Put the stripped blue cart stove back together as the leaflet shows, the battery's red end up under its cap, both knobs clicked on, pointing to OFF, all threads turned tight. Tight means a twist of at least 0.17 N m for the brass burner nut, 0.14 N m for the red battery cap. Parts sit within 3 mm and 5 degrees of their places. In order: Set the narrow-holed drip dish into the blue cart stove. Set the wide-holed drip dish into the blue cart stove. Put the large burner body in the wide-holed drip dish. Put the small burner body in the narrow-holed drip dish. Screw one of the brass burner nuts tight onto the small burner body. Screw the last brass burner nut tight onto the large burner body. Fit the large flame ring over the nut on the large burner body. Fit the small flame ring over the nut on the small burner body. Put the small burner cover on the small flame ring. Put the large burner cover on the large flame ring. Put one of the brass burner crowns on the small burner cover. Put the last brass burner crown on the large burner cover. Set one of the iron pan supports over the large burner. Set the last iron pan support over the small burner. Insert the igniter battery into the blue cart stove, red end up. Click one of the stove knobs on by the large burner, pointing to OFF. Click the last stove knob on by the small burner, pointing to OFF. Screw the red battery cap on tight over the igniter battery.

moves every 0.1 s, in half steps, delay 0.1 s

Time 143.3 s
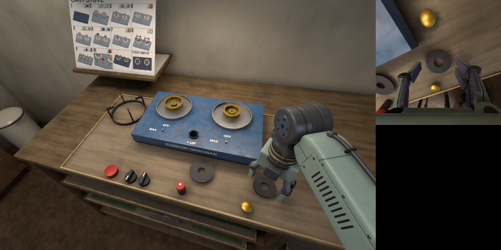C547 R545625307500600500576500435077e551574217

hold
R500510500500502500497
R500518500e500502500
R500524500500500500500
R500522500
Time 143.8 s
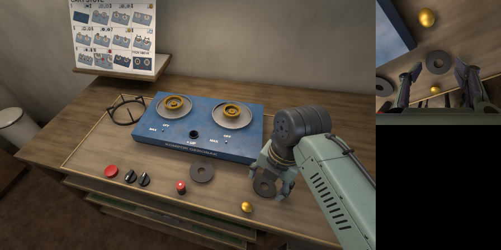C547 R545627307499600500575500434074e551574217

hold
R500506500
hold
R500500500500500500479
hold
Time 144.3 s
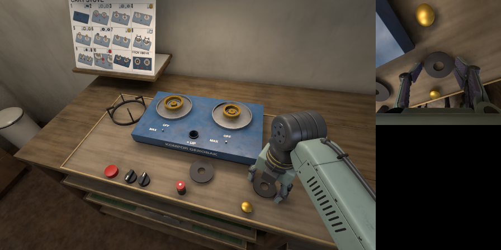C547 R545630307500600500576500435074e551575217

hold
hold
hold
hold
